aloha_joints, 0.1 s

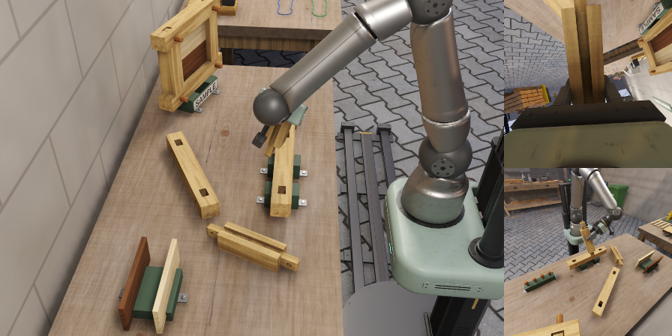R joints 15 13 28 120 -57 86 -26, 410 -111 257, -13 -83 -54, 93 -30 23, 50. Torso joints 413. Base. Camera 394 1011 1006, 7 -76 -65, -100 -9 0
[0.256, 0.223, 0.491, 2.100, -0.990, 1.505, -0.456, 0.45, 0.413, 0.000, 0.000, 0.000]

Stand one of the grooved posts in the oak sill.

[0.295, 0.195, 0.457, 2.144, -1.112, 1.470, -0.596, 0.36, 0.413, 0.000, 0.000, 0.000]
